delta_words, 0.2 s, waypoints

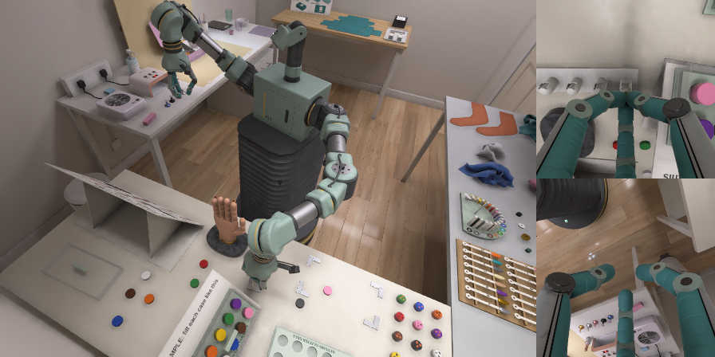R -292 522 909, 1 100 0, -99 1 -15, 28, tips 0 -22 147, 19 11 147, -19 11 146. L 12 771 319, -6 100 2, 26 3 -97, 2, tips 0 10 146, 7 -4 146, -8 -4 146. Base. Camera 844, 4 73 68, 100 -6 0

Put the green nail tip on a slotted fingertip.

R right 0 tipaway 0 open 1i500500500m500500500 L up 5 close 2t500500500i499501499m501501499 B500500500
